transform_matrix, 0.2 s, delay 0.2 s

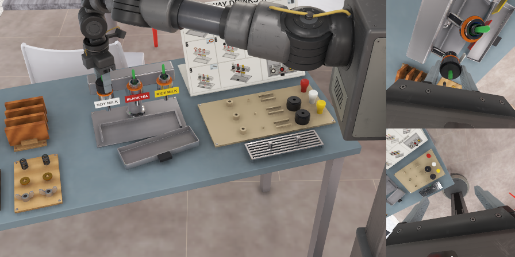R 457 -7 447, 0 0 -100, 0 -100 0, 110. L 397 755 194, 0 0 -100, -84 -54 0, 45. Base. Camera -840 465 1131, 74 2 -67, 0 -100 -3
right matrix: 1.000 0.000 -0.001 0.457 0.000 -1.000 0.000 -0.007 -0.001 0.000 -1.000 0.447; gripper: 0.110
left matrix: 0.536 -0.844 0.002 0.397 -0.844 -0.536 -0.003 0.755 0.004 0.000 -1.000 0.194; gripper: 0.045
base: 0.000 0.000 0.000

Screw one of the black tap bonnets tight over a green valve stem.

right matrix: 1.000 0.000 0.000 0.457 0.000 -1.000 0.000 -0.007 0.000 0.000 -1.000 0.447
left matrix: 0.532 -0.846 0.002 0.396 -0.846 -0.532 -0.004 0.756 0.004 0.001 -1.000 0.194; gripper: 0.060
